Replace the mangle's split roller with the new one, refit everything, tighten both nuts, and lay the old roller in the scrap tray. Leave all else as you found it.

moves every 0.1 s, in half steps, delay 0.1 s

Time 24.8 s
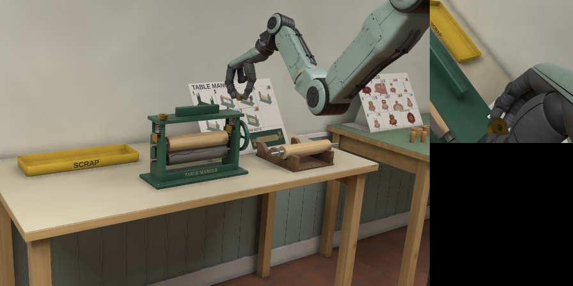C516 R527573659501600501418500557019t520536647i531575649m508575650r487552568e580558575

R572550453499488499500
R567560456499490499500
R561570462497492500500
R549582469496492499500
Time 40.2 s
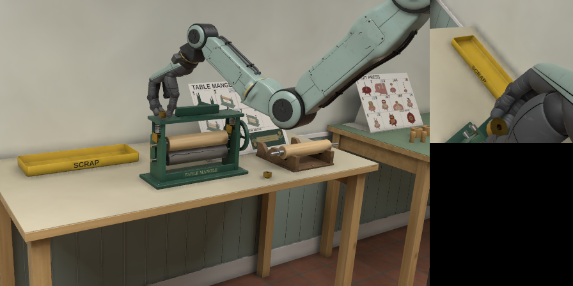C516 R464579616500600500421500561020t520535648i531575650m508573650r487552567e551560552

R476498458500496500500
R463530437500494500500
R454546426500492500500
R453548425500492500500
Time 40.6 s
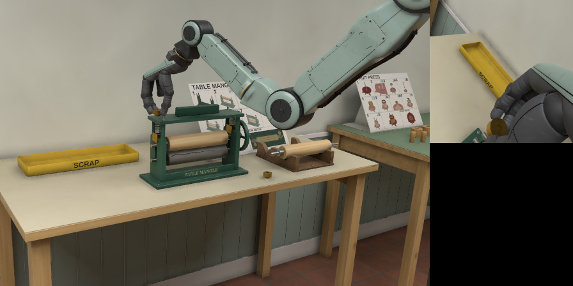C516 R460578607500600500419500558020t520534648i531574650m508572650r487552567e549561548

R456548425500492500500
R457548426500492500500
R456546428501492501500
R457550426500492503500
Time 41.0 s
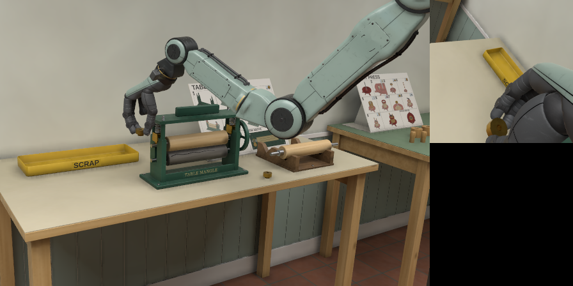C516 R449589590500600500415500553020t520534648i531574650m508572650r487552567e547564539

R458556428499492501500
R460560435500492500500
R466568446
R473578455500496503500
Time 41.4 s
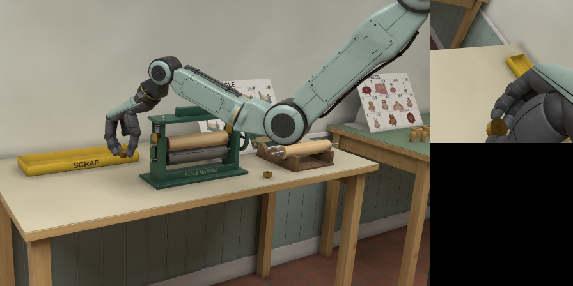C516 R440602575500600501412500548020t520534648i531574650m508572650r487552567e546565532

R484588474
R495590490
R501578499
R501558501
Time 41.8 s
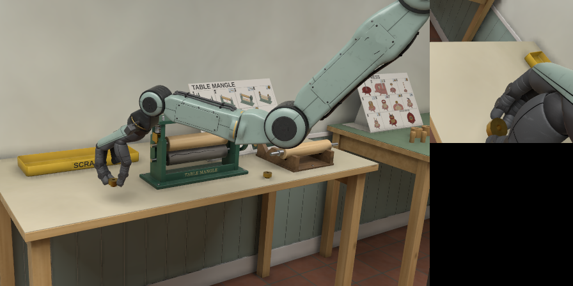C516 R436621568500600501411500546020t520534648i531574650m508572650r487552567e546566529

R501530501500500500500
R501508501
hold
hold
